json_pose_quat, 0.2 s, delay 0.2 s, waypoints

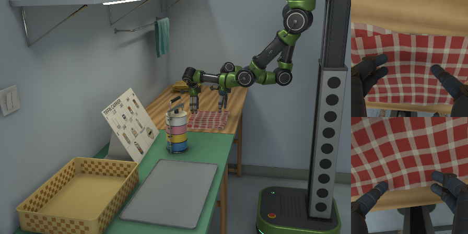R 481 -28 73, 8 0 -100, -7 -100 -1, 70, tips 0 -45 145, 12 43 147, -12 43 147. L 633 11 71, -8 1 -100, 0 -100 -1, 70, tips 0 45 146, 12 -43 147, -12 -43 146. Base. Camera 176 2124 787, 25 -91 -33, -97 -26 -4
{"right": {"position": [0.481, -0.028, 0.073], "rotation": [0.003, -0.999, 0.035, -0.041], "gripper": 0.070, "thumb": [0.000, -0.045, 0.145], "index": [0.012, 0.043, 0.147], "middle": [-0.012, 0.043, 0.147]}, "left": {"position": [0.633, 0.011, 0.071], "rotation": [0.006, -0.999, -0.002, 0.038], "gripper": 0.070, "thumb": [0.000, 0.045, 0.146], "index": [0.012, -0.043, 0.147], "middle": [-0.012, -0.043, 0.146]}, "base": [0.000, 0.000, 0.000]}

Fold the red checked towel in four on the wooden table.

{"right": {"position": [0.481, -0.028, 0.072], "rotation": [0.002, -0.999, 0.032, -0.042], "gripper": 0.071}, "left": {"position": [0.633, -0.004, 0.073], "rotation": [-0.002, -0.999, -0.001, 0.037], "gripper": 0.071, "thumb": [0.000, 0.045, 0.145]}}
